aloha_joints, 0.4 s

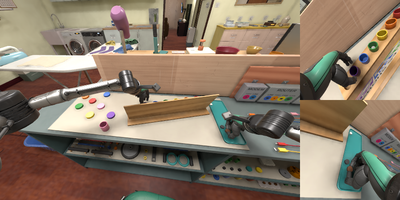R joints 54 75 -61 123 43 -66 64, 474 -285 11, -8 2 -100, 98 -18 -8, 8, tips 17 30 106, 18 62 108, 6 44 74, -10 41 66, -21 39 59. L joints 83 52 -80 113 48 -72 63, 543 141 78, -1 -2 -100, -100 4 1, 45, tips 15 -17 124, 24 -76 125, 6 -76 125, -10 -42 57, -22 -40 53. Torso joints 211. Base. Head 12 34. Camera 159 18 465, 71 17 -68, 20 -98 -3
[1.447, 0.910, -1.397, 1.978, 0.835, -1.251, 1.102, 0.47, 0.015, -0.017, 0.124, 0.024, -0.076, 0.125, 0.006, -0.076, 0.125, -0.010, -0.042, 0.057, -0.022, -0.040, 0.053, 0.937, 1.310, -1.067, 2.139, 0.754, -1.153, 1.122, 0.08, 0.017, 0.030, 0.106, 0.018, 0.062, 0.108, 0.006, 0.044, 0.074, -0.010, 0.041, 0.066, -0.021, 0.039, 0.059, 0.211, 0.000, 0.000, 0.000, 0.202, 0.586]

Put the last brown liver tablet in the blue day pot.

[1.498, 1.091, -1.315, 2.074, 1.091, -1.160, 0.735, 0.49, 0.015, -0.016, 0.124, 0.024, -0.077, 0.125, 0.006, -0.078, 0.126, -0.010, -0.041, 0.063, -0.021, -0.039, 0.058, 0.937, 1.311, -1.067, 2.140, 0.754, -1.153, 1.123, 0.00, 0.018, 0.035, 0.104, 0.019, 0.057, 0.105, 0.007, 0.044, 0.071, -0.010, 0.041, 0.063, -0.021, 0.039, 0.056, 0.211, 0.000, 0.000, 0.000, 0.201, 0.585]
